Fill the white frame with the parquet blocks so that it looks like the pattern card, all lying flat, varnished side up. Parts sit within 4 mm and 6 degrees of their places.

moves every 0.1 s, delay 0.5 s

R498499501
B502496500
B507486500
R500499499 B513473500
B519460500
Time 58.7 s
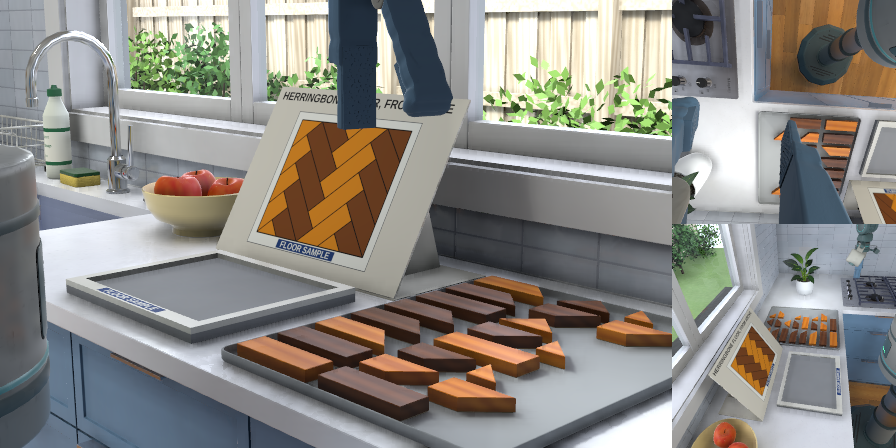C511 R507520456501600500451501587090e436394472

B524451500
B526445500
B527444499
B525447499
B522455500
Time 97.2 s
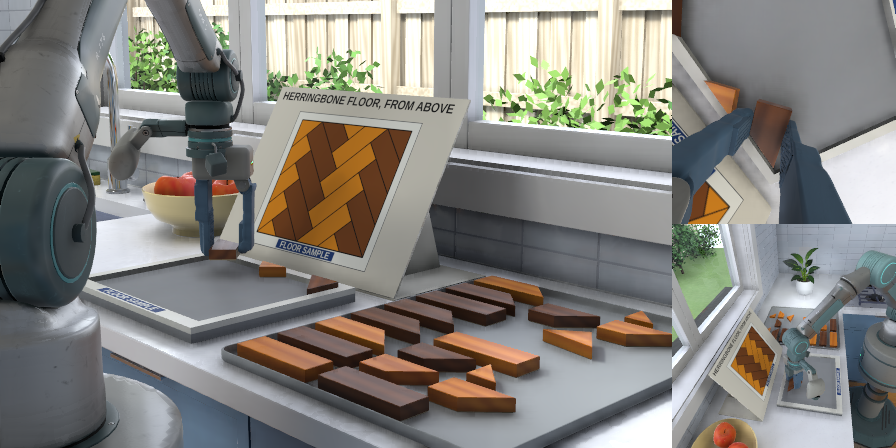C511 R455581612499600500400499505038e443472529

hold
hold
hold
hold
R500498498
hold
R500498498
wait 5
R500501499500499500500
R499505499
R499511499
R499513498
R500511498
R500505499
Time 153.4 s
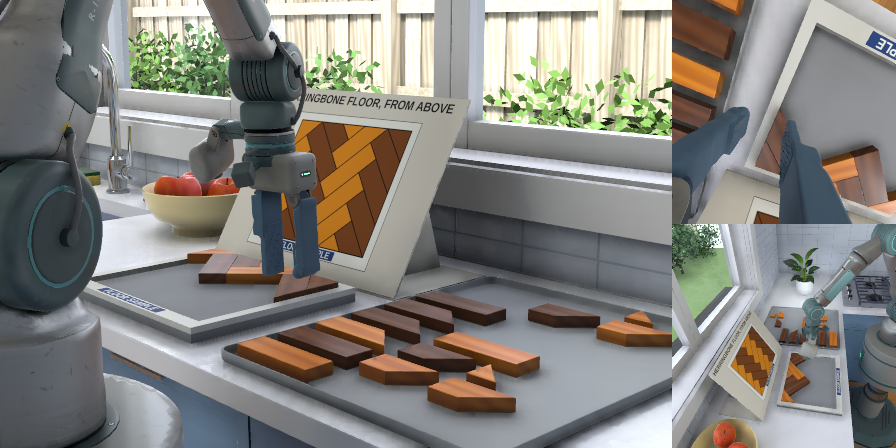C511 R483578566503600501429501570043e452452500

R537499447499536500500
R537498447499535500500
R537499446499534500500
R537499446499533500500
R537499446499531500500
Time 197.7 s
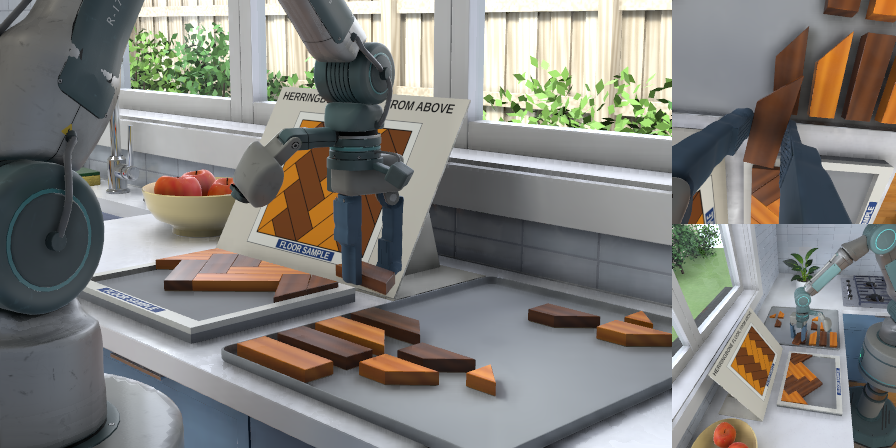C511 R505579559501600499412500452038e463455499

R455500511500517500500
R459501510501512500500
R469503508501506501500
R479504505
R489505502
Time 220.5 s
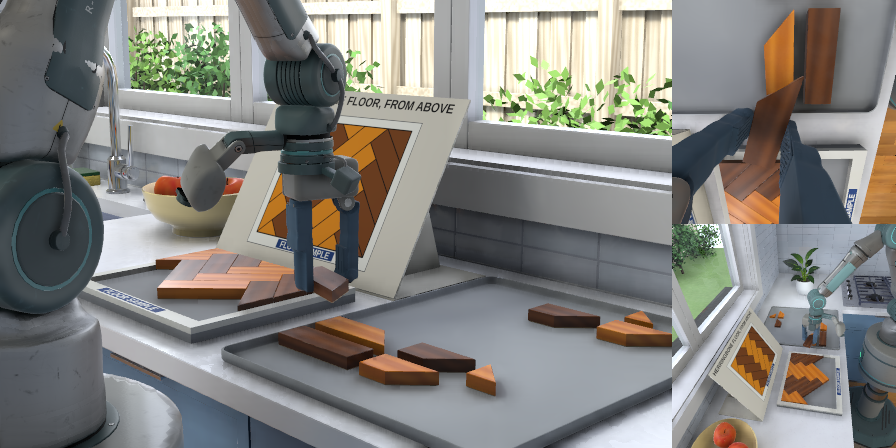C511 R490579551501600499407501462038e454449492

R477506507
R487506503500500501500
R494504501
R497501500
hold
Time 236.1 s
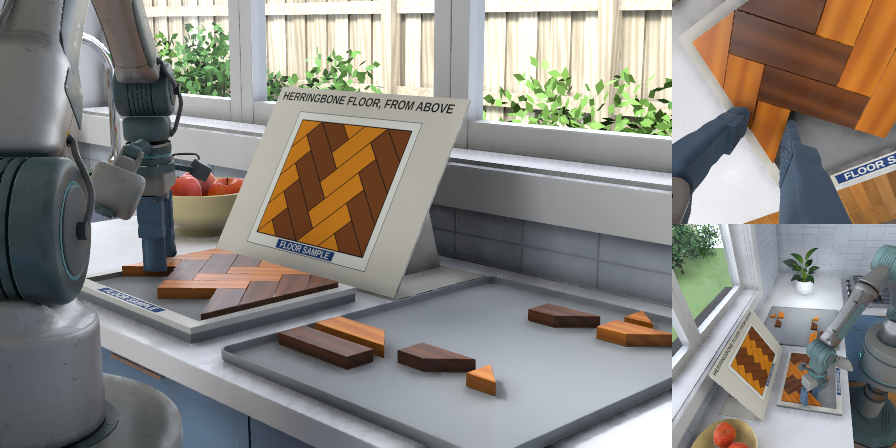C511 R435586605501600506495506400043e433467524

R511483482500503500500
R520487470500505500500
R527492459499507500500
R532496452499508501500
R533498450499509501500
R534499449499510501500
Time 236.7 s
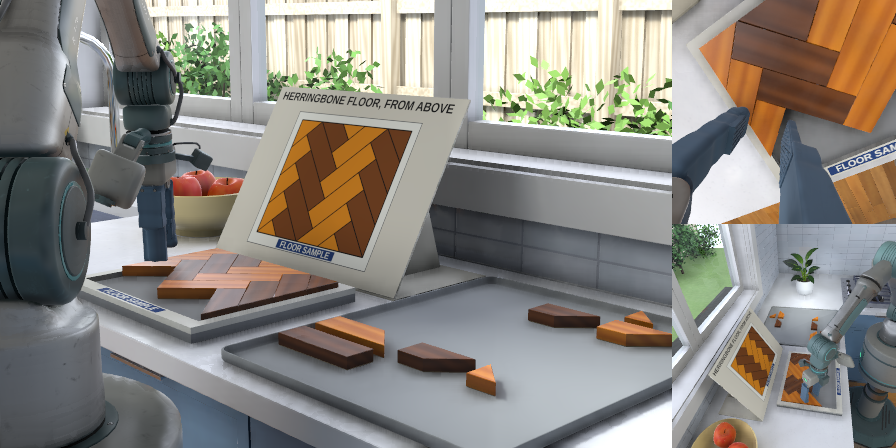C511 R438580602501600506493506400043e434463520

R534499449498511500500
R535498448498512500500
R535498448498513500500
R535498448498514500500
R534499449498515500500
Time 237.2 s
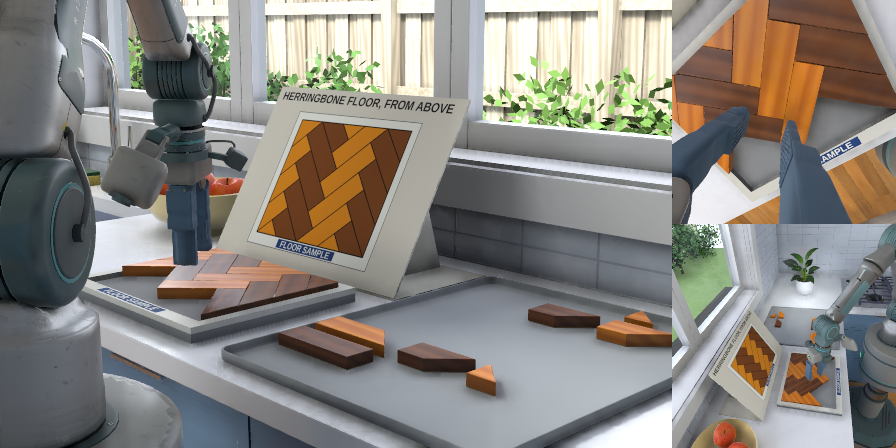C511 R453579579500600505478505403043e440453505

R534499449498515500500
R534499449498516500500
R535498449498517500500
R534499451498517499500
R530502456498516499500
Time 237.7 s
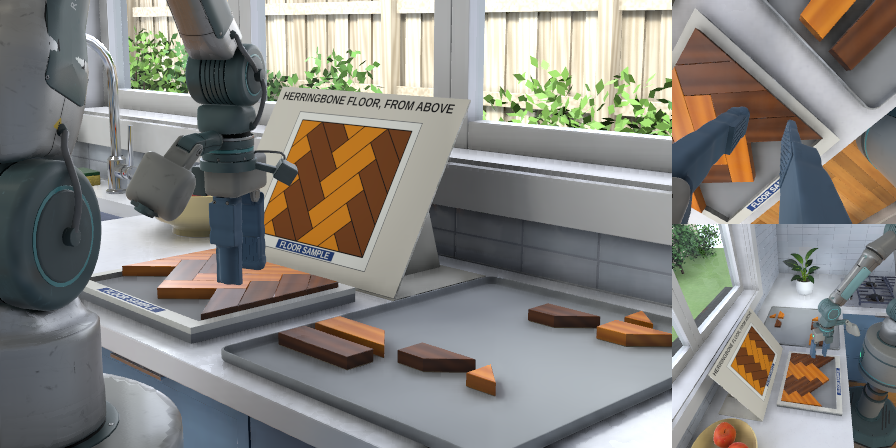C511 R470579556500600503458503409043e445448493

R523506464498513499500
R516508476499509500500
R509509486499505500500
R504507494499502499500
R501504498
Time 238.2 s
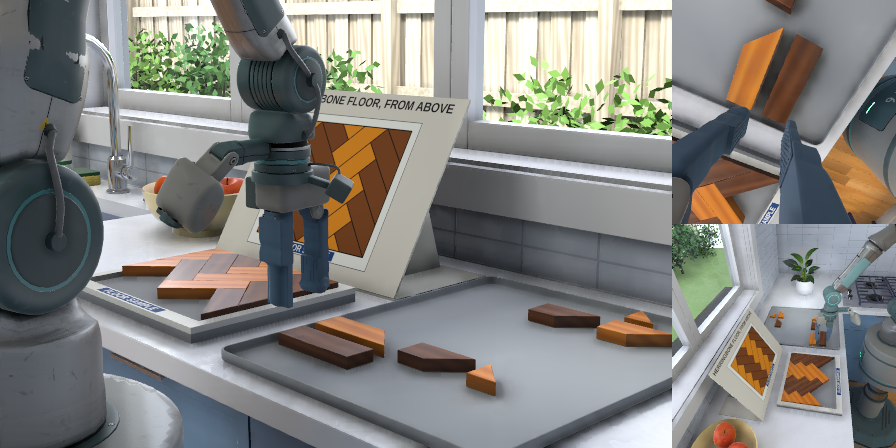C511 R487579530500600502434501425043e449444480

hold
hold
hold
hold
hold
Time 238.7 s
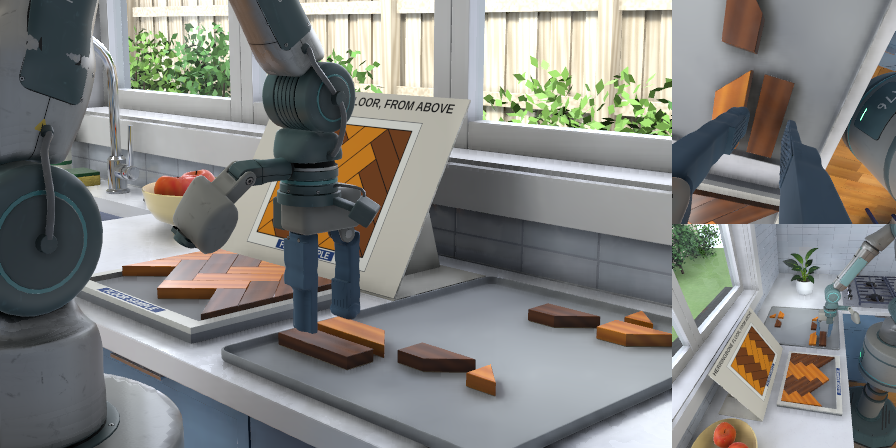C511 R494583522500600501426500433043e453444478

hold
R500506500
R500512500500501500500
R500516500
R499514499
R497508497
R495501496
R496500497500500500500
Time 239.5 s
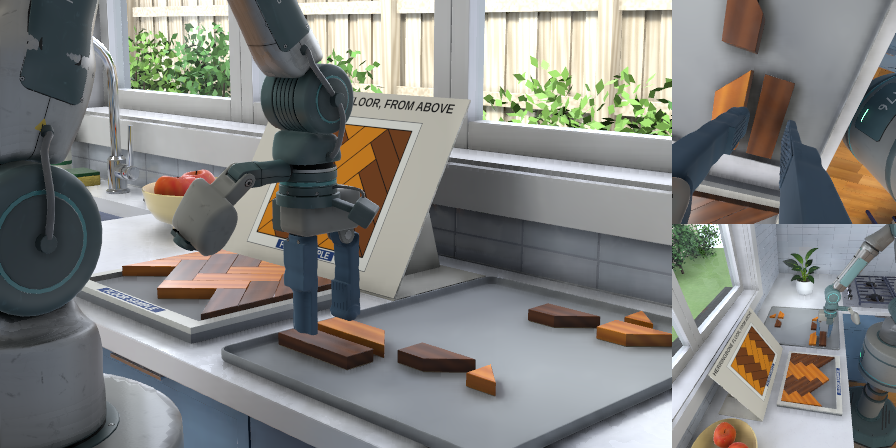C511 R494584522500600500426500433043e454445479

R498502498
R500503499
hold
hold
hold
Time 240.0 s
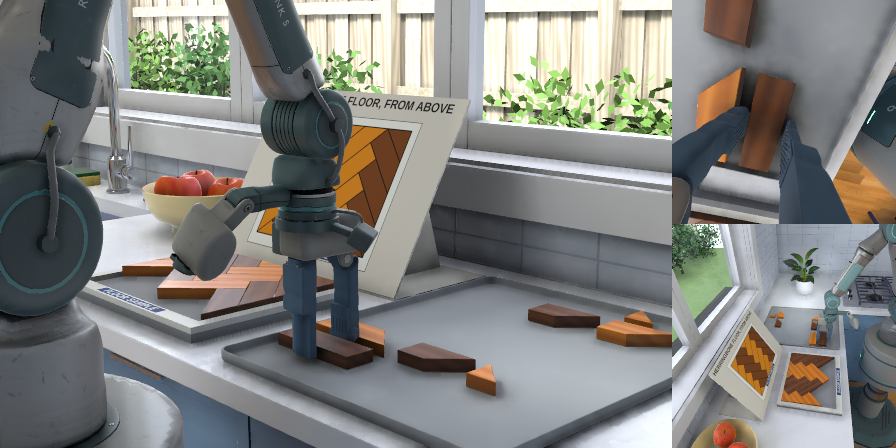C511 R493590521500600500425500433043e457447483

hold
R499499499
hold
hold
R499499499500500500491
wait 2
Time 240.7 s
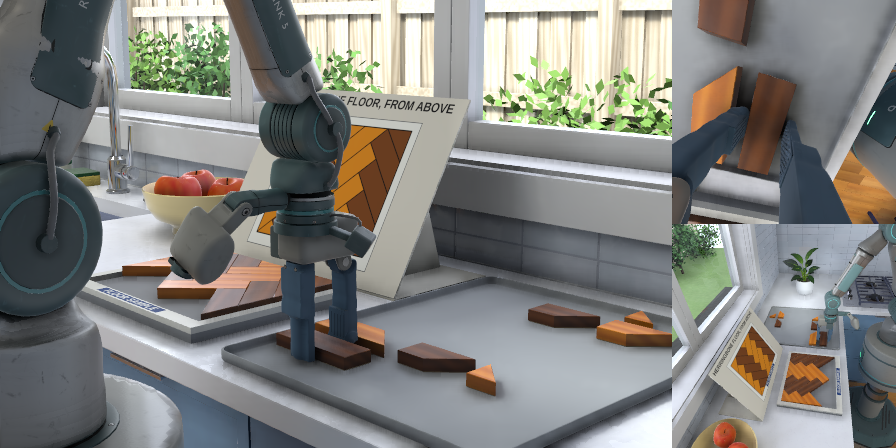C511 R493591521500600500425500433043e458447484

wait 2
R500499499500500500496
R500493499
R500484499
R497476501
R494474505500499500500
R486477515
R476483527500500500500
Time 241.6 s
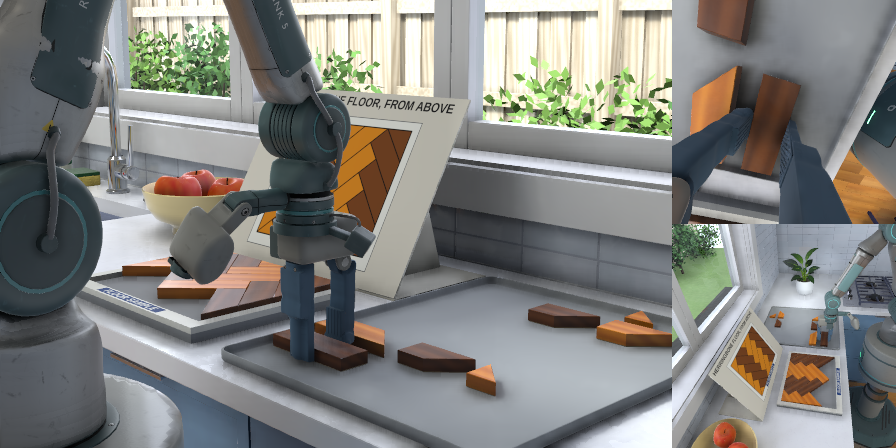C511 R493591521500600500425499433038e458447483

R467490536500504500500
R463495541501508500500
R462499541501511501500
R463499540501514501500
R463499539501517501500
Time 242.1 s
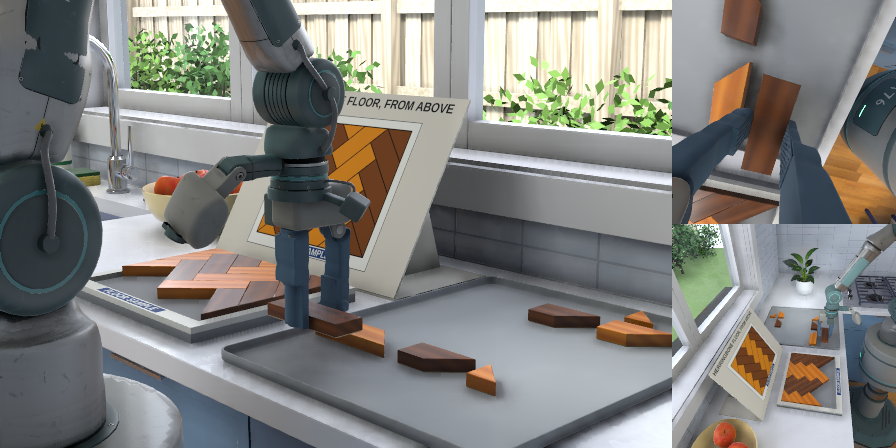C511 R490581524500600500426500433038e451444478

R463499539501519501500
R464500539501519500500
R465500539501520500500
R464499539501520501500
R464499539501520501500
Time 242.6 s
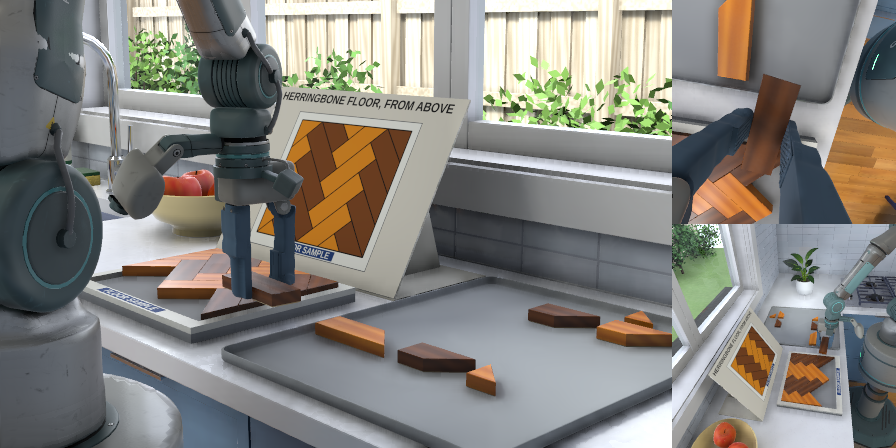C511 R470578546501600499415500448038e444446488

R463499540501519500500
R462500541501518500500
R464501539501514501500
R469502534502510501500
R476504526502506501500
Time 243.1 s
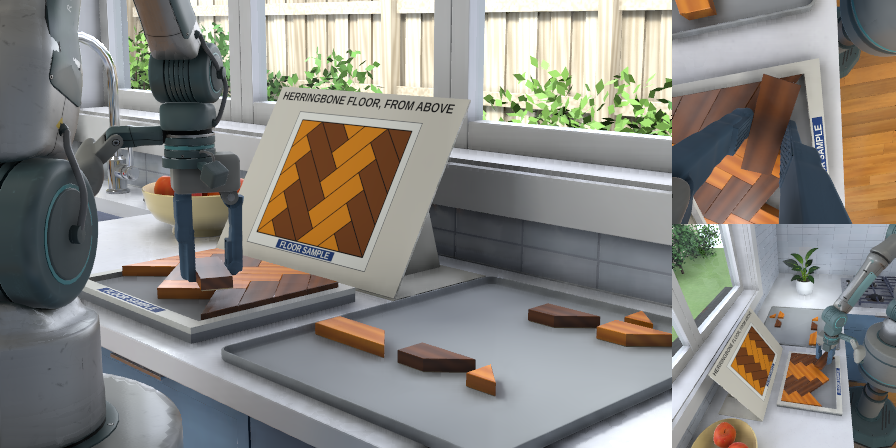C511 R452578567500600499402500480038e439450500

R484505516501502500500
R492506508
R496504503501499500500
hold
R499499499
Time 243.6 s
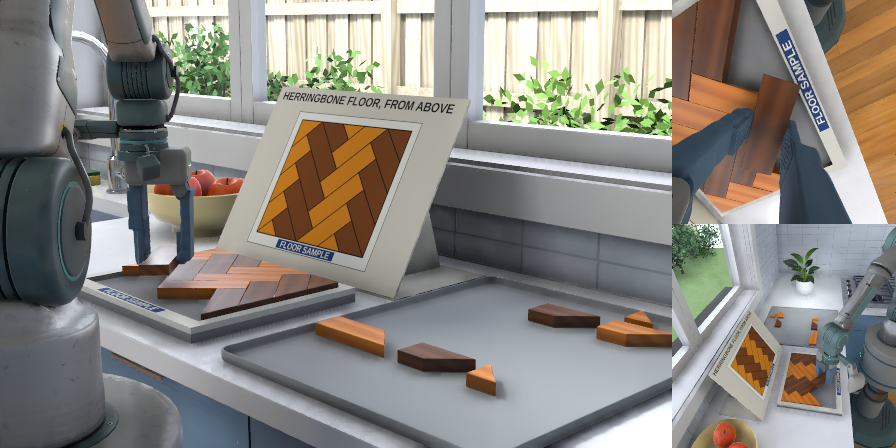C511 R436579585500600499400500504038e433456511

R500499499
hold
hold
hold
hold
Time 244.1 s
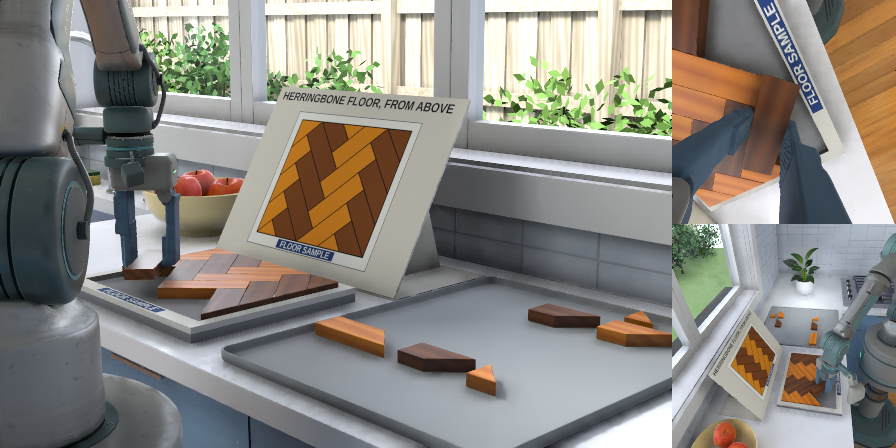C511 R431582590500600500400500505038e431459515

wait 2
R500501499500499501500
R500503499
R500506499500500501500
R500506499
R501504499
R501501500
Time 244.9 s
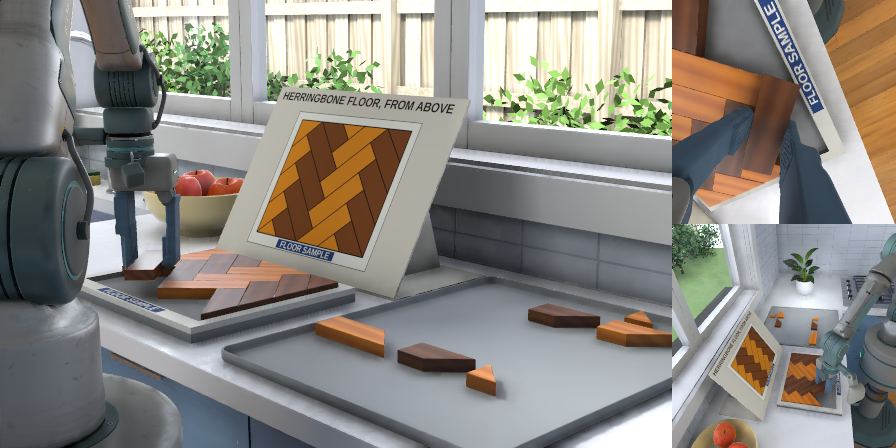C511 R431582590500600500400500505038e431459515

R501499500
hold
hold
hold
hold
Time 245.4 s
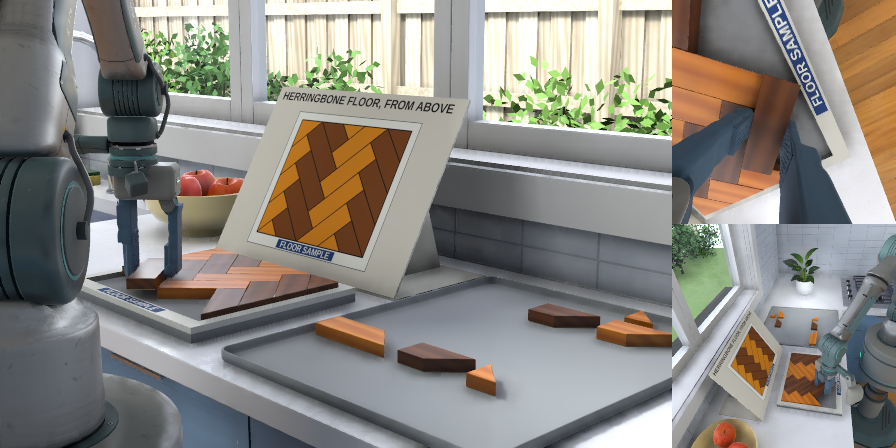C511 R432585590499600500400499505038e432460517

hold
hold
R500499499500500500510
R500499499500500500505
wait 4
R499498498
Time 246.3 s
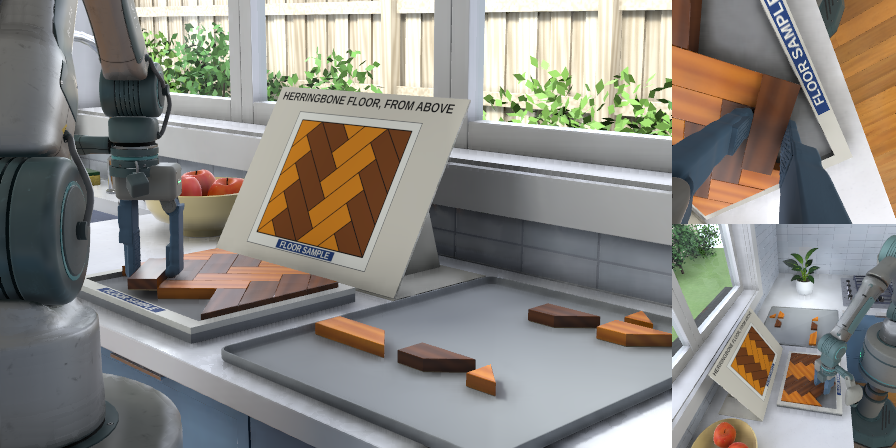C511 R432585591499600500400499505046e432461517

hold
R498497499
R499495499
R499495499
hold
hold
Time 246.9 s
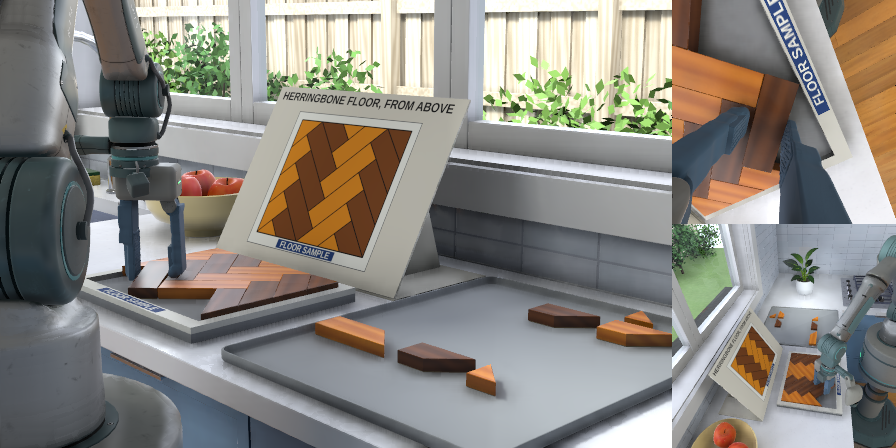C511 R432585590499600500400499505043e432461517

hold
R506490495500503500500
R514483489500507500500
R528482481500517500500
R539489474500527500500
R546495470500535500500
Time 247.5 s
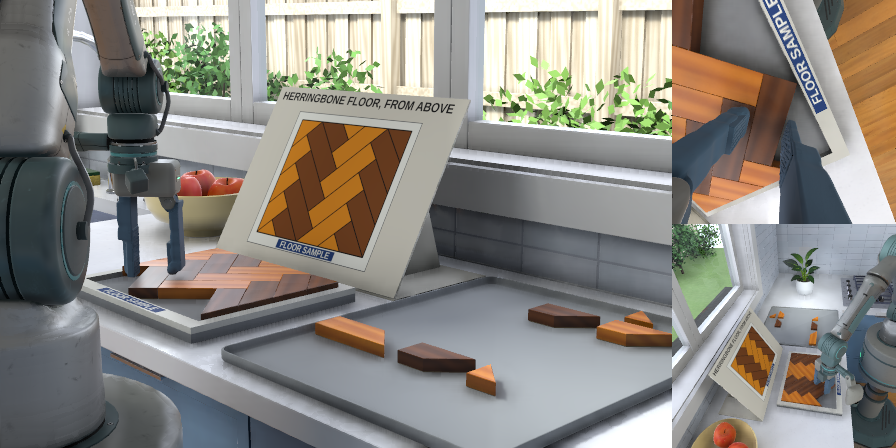C511 R432584591499600500400499505043e432460517

R547498469499539499500
R546499469499543499500
R545498470499545499500
R545499469499546499500
R545499470499546499500
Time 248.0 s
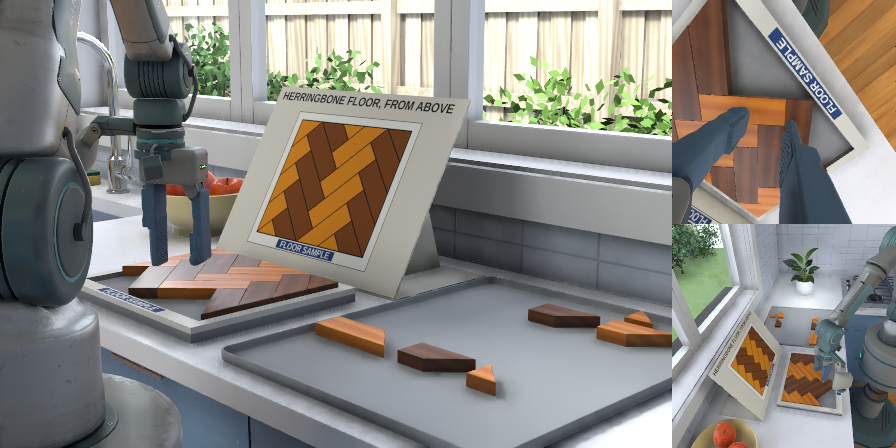C511 R444578583498600501406498533043e436455510

R544499471499546498500
R545498471499546498500
R545498470499546499500
R547499469499546499500
R548499469499544499500
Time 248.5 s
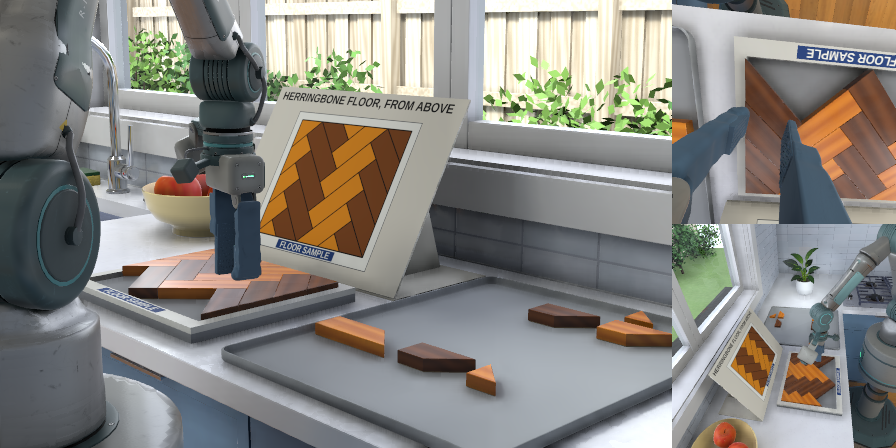C511 R468579567498600501457499590043e446451501

R548500469499540498500
R542503472499533498500
R534507477499524499500
R523509484499513499500
R513509491499506499500
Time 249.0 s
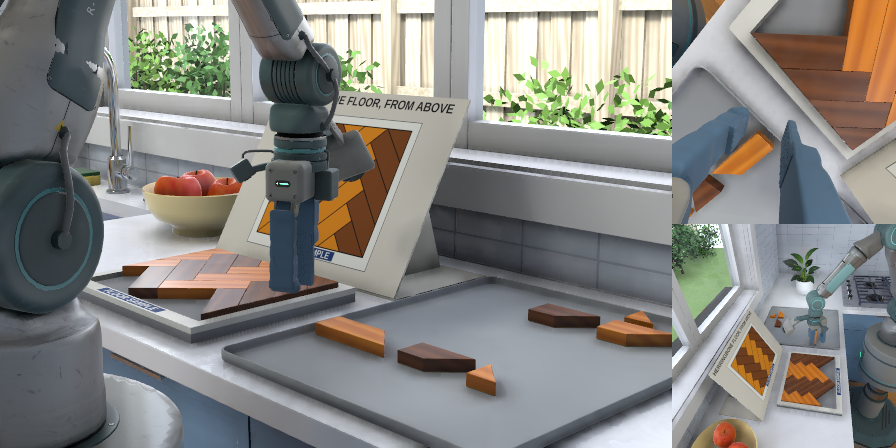C511 R492579552499600501537500593043e455450494

R505507496
R502504498500500499500
R500501499
hold
R499499499
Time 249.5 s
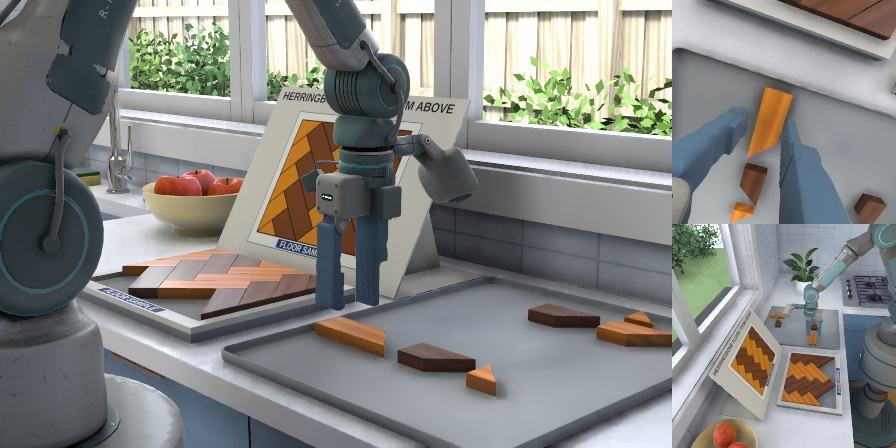C511 R510582541499600500574501567043e464451491

hold
hold
hold
hold
hold
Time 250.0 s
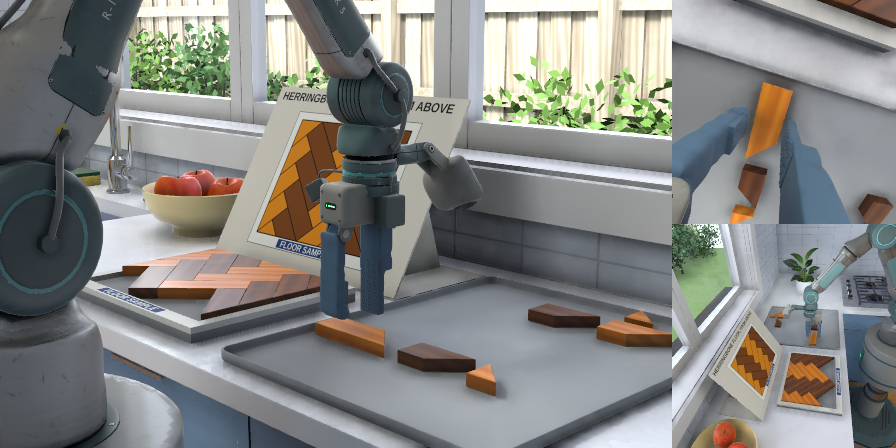C511 R511584541500600500574500567043e465452491

R500504499
R500509498
R500513498
R500512498
R499509499
R499506499
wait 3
